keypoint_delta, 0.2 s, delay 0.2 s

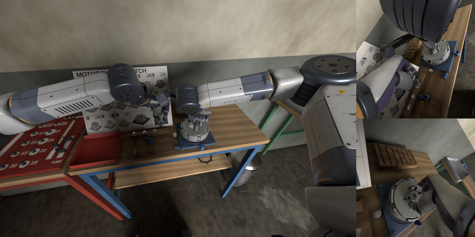R 79 394 420, -1 100 2, 61 -1 79, 23, tips 15 21 124, 15 73 125, 7 45 63, -10 43 56, -22 42 50. L -64 329 372, 1 100 0, -53 0 -85, 2, tips 15 -34 125, 16 -59 126, 7 -44 74, -10 -40 66, -22 -39 60. Base. Camera 1306, 0 65 76, 100 0 0

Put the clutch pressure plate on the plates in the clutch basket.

R500492500497499497503499504t500498501i500501500m500500501r500500501l500500501 L500500500502500504498500497i500500500m500500500r500500500l500500500
